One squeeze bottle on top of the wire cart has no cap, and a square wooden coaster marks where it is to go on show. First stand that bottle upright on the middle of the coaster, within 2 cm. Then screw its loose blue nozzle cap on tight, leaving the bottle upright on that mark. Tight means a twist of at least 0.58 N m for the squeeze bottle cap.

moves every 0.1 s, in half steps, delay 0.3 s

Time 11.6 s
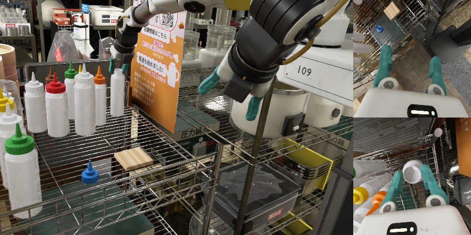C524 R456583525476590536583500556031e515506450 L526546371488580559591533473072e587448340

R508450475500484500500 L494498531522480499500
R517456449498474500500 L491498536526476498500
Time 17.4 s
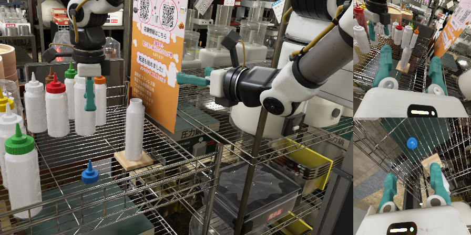C524 R457573420500600500473500596064e521480398 L514547410430513571571500570072e571484323

R504540499e500544500 L502540500e500542500
R504550499e498552500 L502552500e498552502
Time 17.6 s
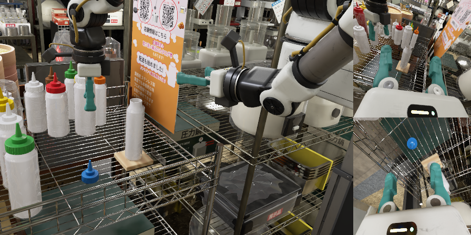C524 R457573420500600500473500596064e521480398 L514547410430513571571500570072e571484323

R502558500e496558501 L504558499e496558503
R502552500e496554501 L504552499e498554500
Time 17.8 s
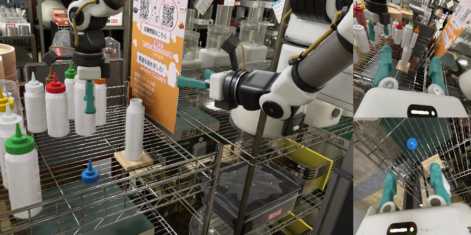C524 R457575420500600500473500596064e521482399 L514549410430513571571500570072e571486323

R502544500e498548500 L504546499e498548500
R504538499e498544500 L504540499e500544500
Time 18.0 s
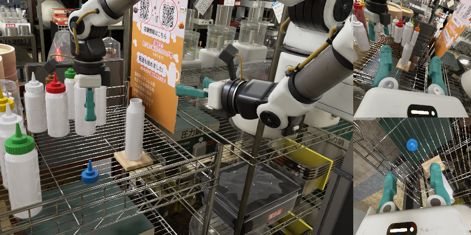C524 R457580420500600500473500596064e521487399 L514554410430513571571500570072e571491323

R504536499e500544500 L504538499e500540500
R504538499e500544500 L502538500e500542500
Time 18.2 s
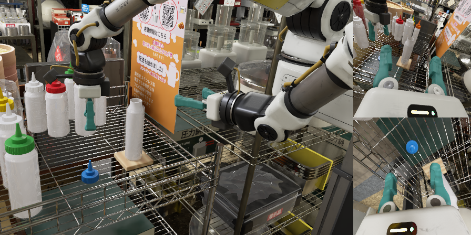C524 R457587420500600500473500596064e520494399 L514561410430512571571500570072e571499323

R504540499e498546502 L502540500e500544500
R502542500e498546502 L502542500e500546500
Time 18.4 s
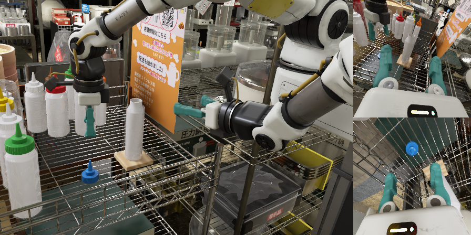C524 R457590420500600500473500596064e520496399 L514564410430512571571500570072e570501323

R502542500e498548500 L504542499e500546500
R504542499e498548500 L504542499e500544500
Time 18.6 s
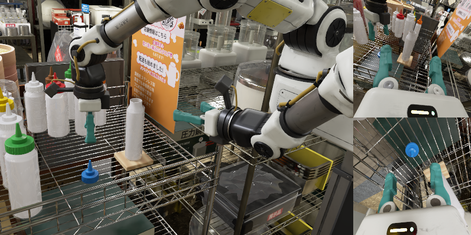C524 R457595420500600500473500596064e521502399 L514569410430512571571500570072e571507323

R504538499e500546500 L504540499e500542500
R504532499e502542500 L504534499e502538500
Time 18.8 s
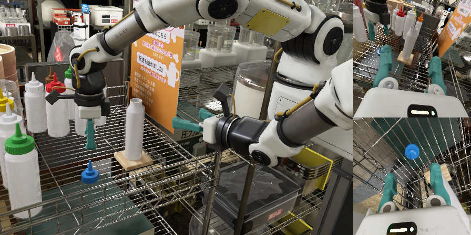C524 R457598420500600500473500596064e521504399 L514572410430512571571500570072e571509323

R502522500e502532500 L502522500e504528497
R502508500 Le502510500
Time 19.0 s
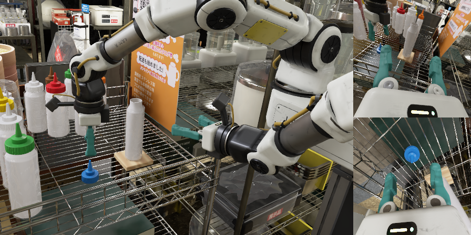C524 R457604420500600500473500596064e521511399 L514578410430512571571500570072e571515323

hold
hold
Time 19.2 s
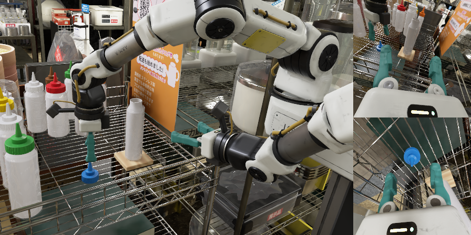C524 R457607420500600500473500596064e521514398 L514581410430513571571500570072e571519323

hold
hold
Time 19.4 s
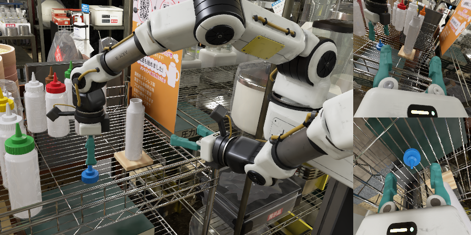C524 R457608420500600500473500596064e521515399 L514582410430513571571500570072e571518323

R502510500
R502524500500500500497
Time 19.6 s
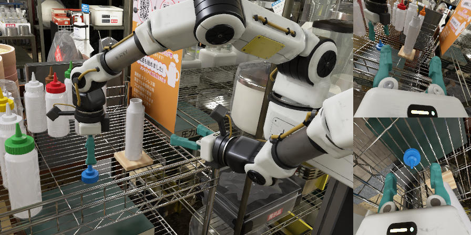C524 R457608420500600500473500596064e521515399 L514582410430513571571500570072e571518323

R502544500
R500558500
R502558500
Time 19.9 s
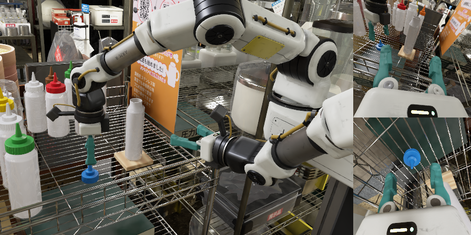C524 R457608420500600500473500596064e521515399 L514582410430513571571500570072e571519323

R502548500
R504532499 L504498499
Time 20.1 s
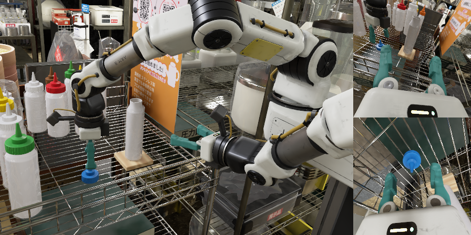C524 R457612420500600500473500596064e520518399 L514582410430513571571500570072e571519323

R502520498
R502508500
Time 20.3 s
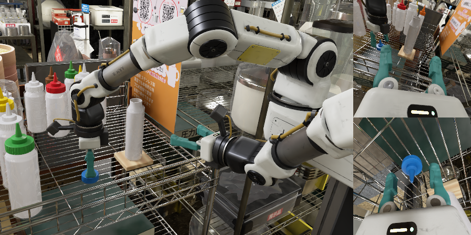C524 R457618420501600500473500596061e518522400 L514582410430513571571500570072e571519323

R502502500
hold
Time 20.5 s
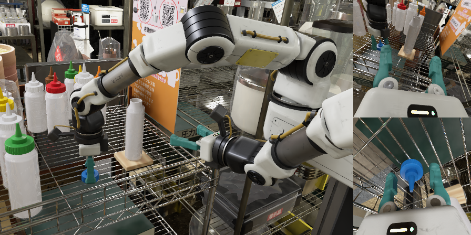C524 R457623420501600500473500596061e517525400 L514582410430513571571500570072e571519323

R504498499500500500464
hold
